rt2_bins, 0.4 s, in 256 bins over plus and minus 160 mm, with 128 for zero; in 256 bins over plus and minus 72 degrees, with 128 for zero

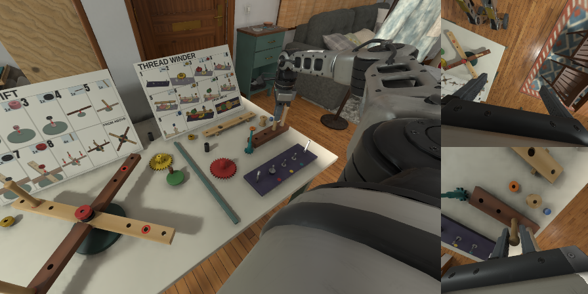R 375 -648 92, 0 0 -100, 61 -79 0, 22. L 340 405 546, 0 0 -100, 0 100 0, 110. Base. Head -45 44. Camera 98 -58 505, 51 -51 -69, -71 -71 0

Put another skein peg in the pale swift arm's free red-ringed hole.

0 128 128 135 128 128 128 254 128 128 128 128 128 128 0 128 128 128 128 128
